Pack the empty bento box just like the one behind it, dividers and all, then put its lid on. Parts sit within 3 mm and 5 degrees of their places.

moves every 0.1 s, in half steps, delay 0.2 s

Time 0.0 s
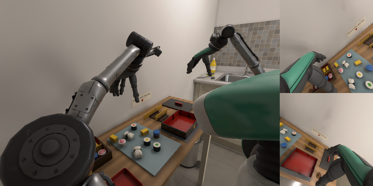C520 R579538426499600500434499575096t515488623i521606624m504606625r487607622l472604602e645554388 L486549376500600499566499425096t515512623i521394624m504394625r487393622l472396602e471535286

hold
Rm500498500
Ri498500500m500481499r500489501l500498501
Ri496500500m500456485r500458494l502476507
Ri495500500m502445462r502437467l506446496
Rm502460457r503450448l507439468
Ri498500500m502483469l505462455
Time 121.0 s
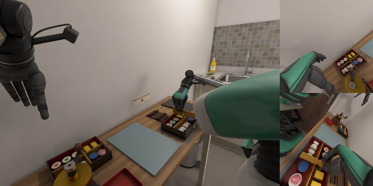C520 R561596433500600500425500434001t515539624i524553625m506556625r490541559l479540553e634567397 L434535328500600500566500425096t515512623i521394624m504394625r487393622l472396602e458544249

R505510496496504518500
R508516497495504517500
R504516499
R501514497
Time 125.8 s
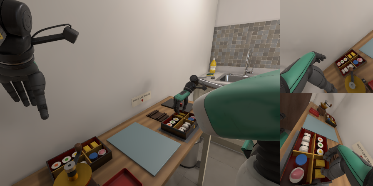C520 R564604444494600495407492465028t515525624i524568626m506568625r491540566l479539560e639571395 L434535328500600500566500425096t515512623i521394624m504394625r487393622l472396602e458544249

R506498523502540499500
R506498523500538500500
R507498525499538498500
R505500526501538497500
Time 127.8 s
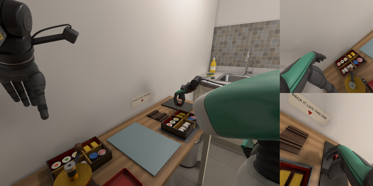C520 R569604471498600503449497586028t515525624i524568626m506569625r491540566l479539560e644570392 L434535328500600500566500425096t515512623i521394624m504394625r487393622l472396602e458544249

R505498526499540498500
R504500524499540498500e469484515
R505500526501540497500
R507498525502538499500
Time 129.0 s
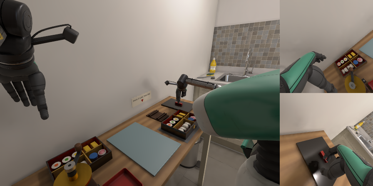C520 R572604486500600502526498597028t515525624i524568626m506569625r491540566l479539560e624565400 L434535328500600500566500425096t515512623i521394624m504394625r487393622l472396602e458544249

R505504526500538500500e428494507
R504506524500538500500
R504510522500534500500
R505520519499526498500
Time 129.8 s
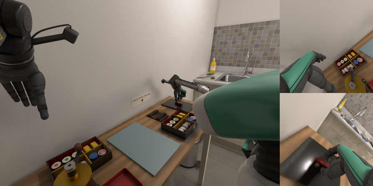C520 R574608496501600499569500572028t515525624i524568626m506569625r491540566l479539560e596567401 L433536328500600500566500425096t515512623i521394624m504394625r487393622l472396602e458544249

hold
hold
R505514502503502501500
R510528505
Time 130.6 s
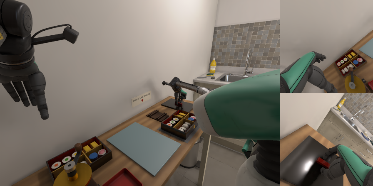C520 R576612497500600500570500571028t515525624i524568626m506569625r491540566l479539560e597568402 L434535328500600500566500425096t515512623i521394624m504394625r487393622l472396602e458544249

R499498498
hold
Rt500506500i500494500m500495500
hold
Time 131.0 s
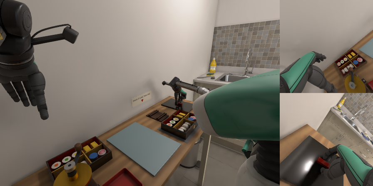C520 R576612497500600500570500571028t515525624i524568626m506569625r491540566l479539560e597568402 L434535328500600500566500425096t515512623i521394624m504394625r487393622l472396602e458544249

Rt500506500i500494500m500495500
Rt500505500i500499500m500495500
Rt500505500m500495500
Rt500505500m500495500
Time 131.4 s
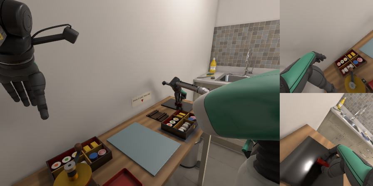C520 R576612497500600500570500571016t515531625i524562626m506563625r491540566l479539560e597568402 L434535328500600500566500425096t515512623i521394624m504394625r487393622l472396602e458544249

Rt500502499i499497499m500498499
Rt501506498i499494499m500497498r500500498l500500498
R500482500t501507498i499495499r500500497
R500450500t501508498i500496499m499496498l500500497
R497428492500494500500i500496499r499500497
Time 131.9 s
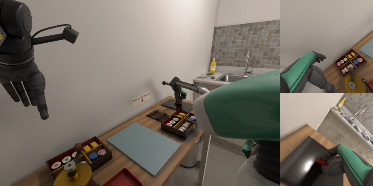C520 R576612497500600500570500571013t515533625i524562625m507561626r491540566l479539560e597568402 L434535328500600500566500425096t515512623i521394624m504394625r487393622l472396602e458544249

R496428478500484500500t500503499m500498500r499500497l500500498
R495444468500476500500t499497502i500501501m500501502r500500504l500500503
R497470475500480500500t499499502i500498501m500498502
R500492487t499501502i500497501m500496501r500500504
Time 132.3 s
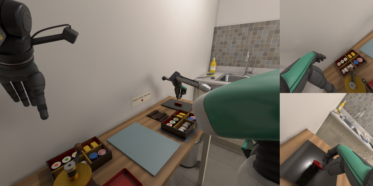C520 R575601495500600500566500575001t516541623i523556624m506557624r490540561l479539556e600563402 L433536328500600500566500425096t515512623i521394624m504394625r487393622l472396602e458544249

Rt500505500i500495500m500494500
Rt500502499m500498499
Rt500507498i500497499m500497499r500500499l500500499
Rt501508497i499496498m500497498r500500497l500500497
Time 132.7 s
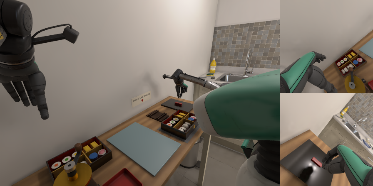C520 R575597492500600501559500580000t515541625i524554626m506554626r490540566l479539560e608562401 L434535328500600500566500425096t515512623i521394624m504394625r487393622l472396602e458544249

R501504504500502500500t501507498i499497499r500500498l501500498
R502520516500510500500t500499500i500503500m500503500
R503536526500516500500t500488501i501512501m500511501r500500502l500500502
R503548525500520500500t500482500i502515500m500515500
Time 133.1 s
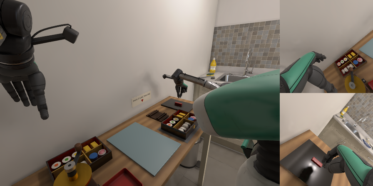C520 R575597492500600501560500580000t515544624i524552625m506552625r490540564l479539557e608562402 L434535328500600500566500425096t515512623i521394624m504394625r487393622l472396602e458544249

R502544516500518500500t500484500i500512500m500512500r500500502
R503526508
hold
hold
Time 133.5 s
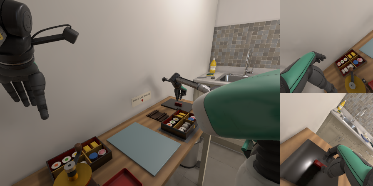C520 R575606497499600500569501572022t515529624i525566625m506566625r490540566l478539559e595566401 L433536328500600500566500425096t515512623i521394624m504394625r487393622l472396602e458544249

hold
R500516500499500498500
R500532500499502498500
R500538500
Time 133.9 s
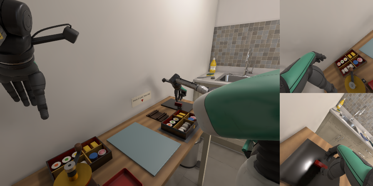C520 R576607497499600500570500571028t515525624i524568625m506568625r490540566l478539559e594567401 L434535328500600500566500425096t515512623i521394624m504394625r487393622l472396602e458544249

R500530500
R502518499
hold
hold
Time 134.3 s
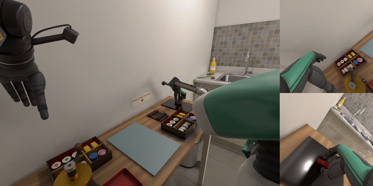C520 R575613497500600500571500571028t515525624i524568625m506568625r490540566l478539559e594570402 L434536328500600500566500425096t515512623i521394624m504394625r487393622l472396602e458544249

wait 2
Rt500503500i500497500m500497500
Rt500505500i500495500m500495500
Ri500495500
Rt500504500i500495500m500495500
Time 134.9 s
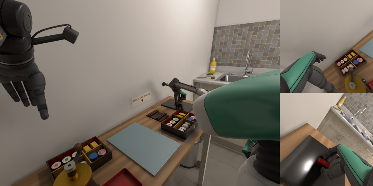C520 R576614497500600500571500571025t515527624i524567625m506567625r490540566l478539559e595570402 L434535328500600500566500425096t515512623i521394624m504394625r487393622l472396602e458544249

Rt500504500i500495500m500495500
Ri500495500m500495500
Rt500504500i500494500m500497500
Rt500503499i499498499m500499499
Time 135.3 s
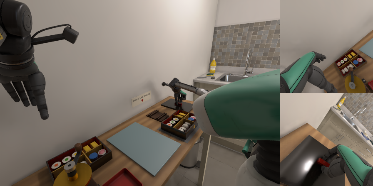C520 R576614497500600500571500571014t515531624i524560626m506561626r490540566l478539559e595570402 L434535328500600500566500425096t515512623i521394624m504394625r487393622l472396602e458544249

Rt500507497i499497498m500497498r500500498l501500498
Rt501508497r500500497
R500494500t501508498i500496499m500496499r500500497l501500497
R500466500r500500497
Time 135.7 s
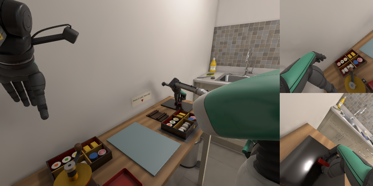C520 R576614497500600500571500571013t515532624i524559625m506560625r490540565l479539558e595570402 L434535328500600500566500425096t515512623i521394624m504394625r487393622l472396602e458544249

R499434498500498500500i499496499r500500497l500500498
R498418490500490500500r500500497l500500498
R497424480500478500500
R497444467500468500500r500501498l500501498e601468502
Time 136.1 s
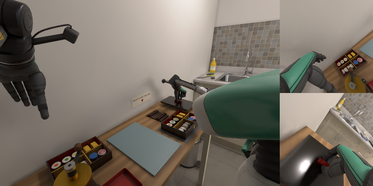C520 R575606497500600500570500572012t515532624i524559626m507560626r490540561l479540555e593568401 L434535328500600500566500425096t515512623i521394624m504394625r487393622l472396602e458544249

R494466455500462500500
R492484448498460501500
R488494445498460501500r500501499l500501499
R486498443498460501500
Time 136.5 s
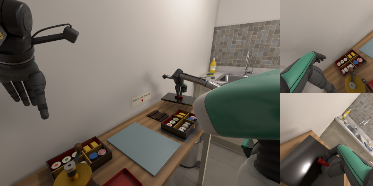C520 R574596490501600501552499585012t515532624i524559626m506559626r490541559l479540553e610562401 L434535328500600500566500425096t515512623i521394624m504394625r487393622l472396602e458544249

R488500443498458501500
R488498443498458501500r499501499
R488498443498458501500
R488498445498460501500
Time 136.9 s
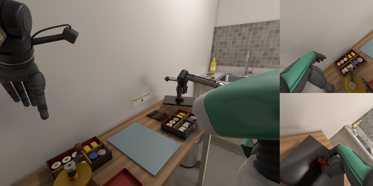C520 R572596480501600500529499596012t515532624i524559626m506559626r490541558l478541553e627563399 L433536328500600500566500425096t515512623i521394624m504394625r487393622l472396602e458544249

R488498445499460503500
R488498445499460503500
R488498445498458501500
R488498445498458501500
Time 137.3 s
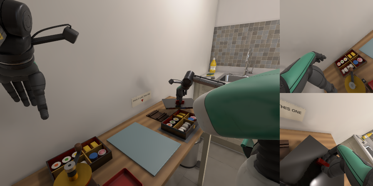C520 R569596467500600501497499600012t515532624i524559626m506559626r490542558l478541552e637566395 L434535328500600500566500425096t515512623i521394624m504394625r487393622l472396602e458544249

R488498445498460501500
R488498445498460501500
R488498445500460500500
R488498445500458500500
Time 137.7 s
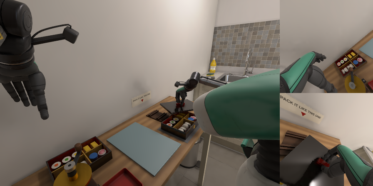C520 R567596456500600501469500595012t515532624i524559626m506559626r490542558l478541552e645569392 L434535328500600500566500425096t515512623i521394624m504394625r487393622l472396602e458544249

R488498445498460501500
R488500445498460501500
R488502445498462501500
R489506447498470501500
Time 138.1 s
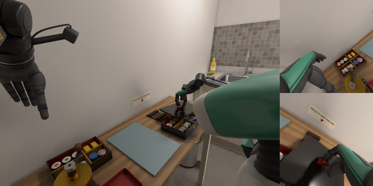C520 R564596445500600501443500582012t515532624i524559625m506559626r490542558l478541552e651571388 L434535328500600500566500425096t515512623i521394624m504394625r487393622l472396602e458544249

R491510452498482501500
R494506470500492500500
R498502488
hold
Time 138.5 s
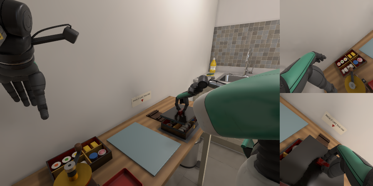C520 R562598435500600500429500570012t515532624i524559625m506559626r490542558l478541552e654573385 L434535328500600500566500425096t515512623i521394624m504394625r487393622l472396602e458544249

R500498500498500501500
hold
hold
R502498499
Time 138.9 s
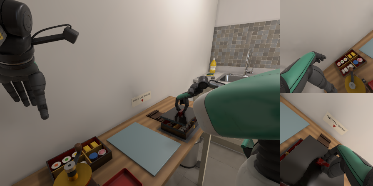C520 R562598434500600500429500570012t515532624i524559625m506559626r490542558l478541552e654573385 L434535328500600500566500425096t515512623i521394624m504394625r487393622l472396602e458544249

hold
R497504491499500498500
R489512476499498496500
R487516469499496496500
R491514476497498499500
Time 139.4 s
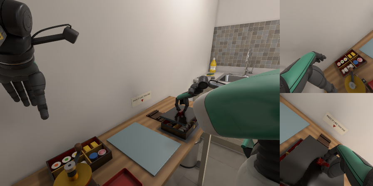C520 R562598434500600500429500570012t515532624i524559625m506559626r490542558l478541552e654573385 L434535328500600500566500425096t515512623i521394624m504394625r487393622l472396602e458544249

R495508485
R496502489
R498500488501500497500
R500502489505500496500
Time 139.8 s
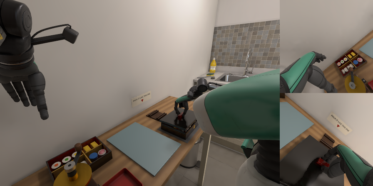C520 R560601429502600498428502569012t515532624i524559625m506559626r490542558l478541552e654573385 L434535328500600500566500425096t515512623i521394624m504394625r487393622l472396602e458544249

R504504492505500496500
R506502494
R507502495502500499500
R505502496503500503500
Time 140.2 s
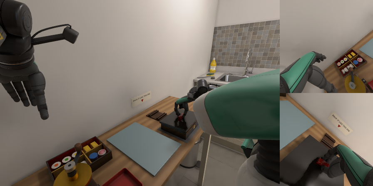C520 R560602427503600500428502569012t515532624i524559625m506559626r490542558l478541552e655573385 L434535328500600500566500425096t515512623i521394624m504394625r487393622l472396602e458544249

R503504497504498505500
R501506497504498505500
R502506499503500503500
R500504500
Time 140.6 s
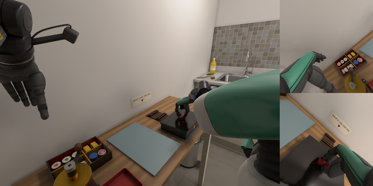C520 R561603427503600502428500569012t515532624i524559625m506559626r490542558l478541552e656574384 L434535328500600500566500425096t515512623i521394624m504394625r487393622l472396602e458544249

R500502500
hold
R500500500
Rt500507498i500497499m499496498
hold
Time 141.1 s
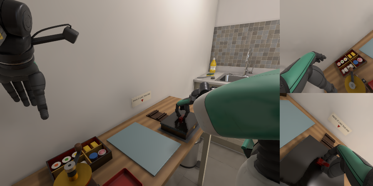C520 R561604427501600504427498569012t515532624i524559625m506559626r490542558l478541552e657574383 L434535328500600500566500425096t515512623i521394624m504394625r487393622l472396602e458544249

Rt500504499i500499500m500498499
Rt501500500i499500500m501500500
Rt500499500i500501500m501501500
Rt500498500i500502500m500502500
Rt500498500i500502500m500503500
Rt500497500i500503500m500503500
R500500500t500497500i500505500m500505500r500500502l500500502
Rt500499500r500500503
Rr500499504l501497503
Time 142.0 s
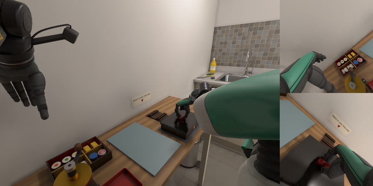C520 R561604427501600504427498569018t515529624i524562626m507563625r490542558l478541552e657574383 L434535328500600500566500425096t515512623i521394624m504394625r487393622l472396602e458544249

Rr500500503l501498504
R500488500t500495500i500505500m500505500r500500502l500500503
R500466500t500490500i500510500m500510500r500500502l500500503
R503440497t500487500i500512500m500512500r500500502
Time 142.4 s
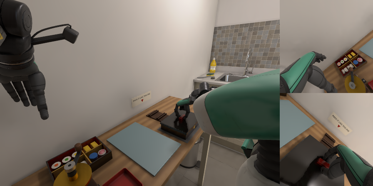C520 R561604427501600504427498569024t515528624i524566626m507567625r490541562l479539556e657574383 L434535328500600500566500425096t515512623i521394624m504394625r487393622l472396602e458544249

R506422494t500491500r500500502
R511414490
R517414483r500499501
R522424479
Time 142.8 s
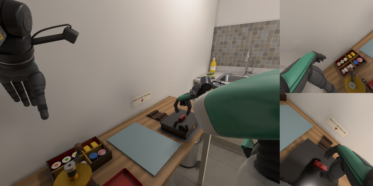C520 R561596426501600504428498569045t515517624i524577626m507577626r490541564l478539559e656573384 L434535328500600500566500425096t515512623i521394624m504394625r487393622l472396602e458544249

R522442479r500499501
R516464486
R508482493
hold
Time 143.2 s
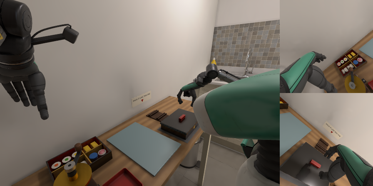C520 R565579422501600504427497569050t515514624i524579626m507580625r490541565l478539559e655571384 L434535328500600500566500425096t515512623i521394624m504394625r487393622l472396602e458544249

hold
hold
hold
hold
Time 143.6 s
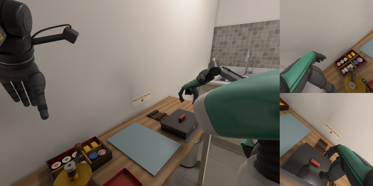C520 R566577421501600504427498569050t515514624i524579626m507580625r490540566l478539559e655571384 L434535328500600500566500425096t515512623i521394624m504394625r487393622l472396602e458544249

hold
hold
hold
hold
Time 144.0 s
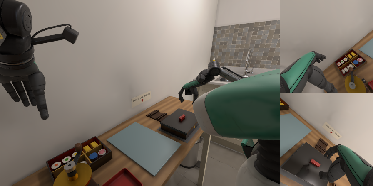C520 R566577421501600504427498569050t515514624i524579626m507580625r490540566l478539559e655570384 L434535328500600500566500425096t515512623i521394624m504394625r487393622l472396602e458544249

hold
hold
hold
hold
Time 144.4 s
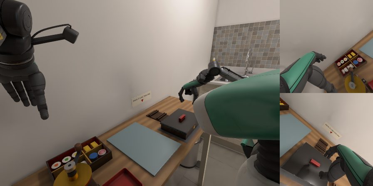C520 R566577421501600504427498569050t515514624i524579626m507580625r490540566l478539559e655570384 L434535328500600500566500425096t515512623i521394624m504394625r487393622l472396602e458544249

done
